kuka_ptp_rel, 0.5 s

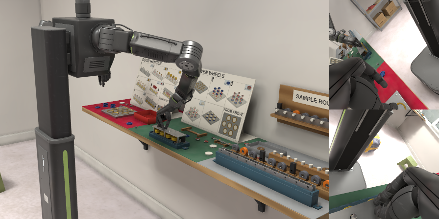R joints 80 49 -123 102 119 -48 -99, 346 -177 66, 0 -1 -100, -62 79 -1, 1, tips 11 29 104, 19 39 105, 5 45 105, -8 34 51, -18 34 46. L joints 88 94 -112 113 121 -65 -94, 312 357 181, 0 0 -100, 14 99 0, 18, tips 13 -18 104, 13 -61 106, 6 -37 62, -8 -34 55, -18 -33 50. Torso joints 824. Base. Camera -704 -1613 640, 57 78 -27, 81 -59 1

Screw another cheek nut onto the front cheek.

R: PTP_REL {A1 -15.02, A2 12.39, A3 12.34, A4 13.60, A5 -61.38, A6 16.85, A7 85.02}
R: GRIP(0.0)
R: SET_index({index_x 0.6, index_y 1.1, index_z 1.2})
R: SET_ring({ring_x -0.4, ring_y 0.5, ring_z -2.7})
R: SET_little({little_x -0.3, little_y 1.4, little_z -2.7})
L: PTP_REL {A1 0.04, A2 -0.13, A3 0.04, A4 -0.02, A5 -0.01, A6 -0.03, A7 0.16}
L: GRIP(17.8)
